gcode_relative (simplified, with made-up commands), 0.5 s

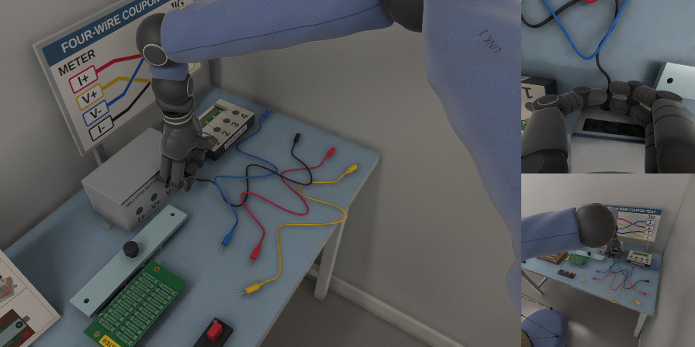R 848 -371 38, 1 0 -100, -40 92 -1, 3, tips 0 -13 157, 15 11 160, -15 12 160. Base. Camera 230 -89 759, 53 -43 -73, -63 -78 0

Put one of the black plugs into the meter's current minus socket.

G91 G1 X0.0 Y0.0 Z-0.5 A0.0 B0.0 C0.0 S0.0
M100 (thumb) 0.0 -9.0 5.9
M100 (index) 0.0 8.4 4.9
M100 (middle) 0.0 8.5 4.9
